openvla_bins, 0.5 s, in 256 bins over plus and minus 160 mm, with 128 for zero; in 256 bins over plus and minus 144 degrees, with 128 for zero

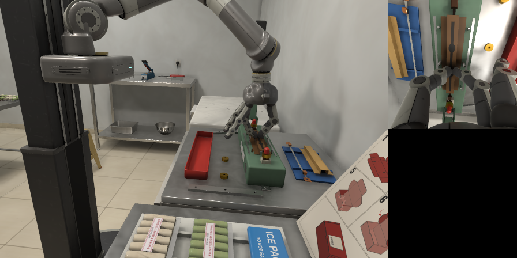R 224 11 839, 2 95 31, -99 -1 12, 0, tips 0 -13 176, 30 105 172, 0 10 178, -30 108 170. Base. Camera 366, 3 -95 -32

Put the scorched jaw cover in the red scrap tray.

129 104 120 128 128 128 1 128 128 128 128 128 128 128 128 128 128 121 131 128 128 128
